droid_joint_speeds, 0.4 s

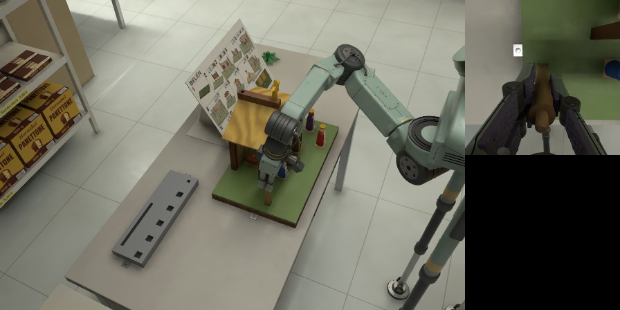R joints 36 108 -75 119 -76 93 -95, 616 186 139, 17 0 -99, 2 -100 0, 15. Torso joints 603. Base. Camera 289 904 1142, 35 -57 -74, -89 -45 -7

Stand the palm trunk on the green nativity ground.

[0.00, -0.03, -0.05, 0.03, -0.05, -0.04, 0.02, 1.00, 0.000, 0.000, 0.000, 0.000]
